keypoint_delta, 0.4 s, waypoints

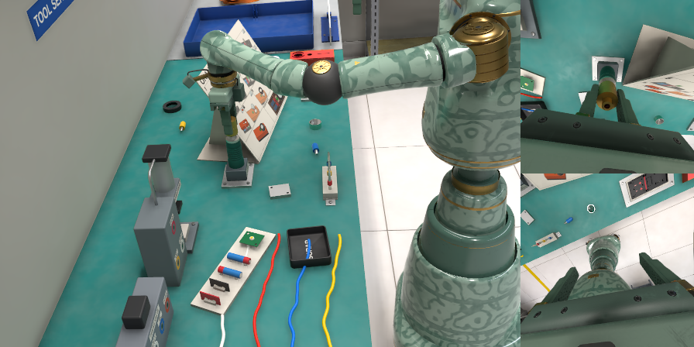R 203 567 1515, 0 100 0, 24 0 97, 110. L -153 768 1281, 0 100 -1, 24 0 97, 31. Base. Camera 930, -6 58 81, 99 10 0

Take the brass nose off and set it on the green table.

R500500500 L500443496499499490502499510 B500500500
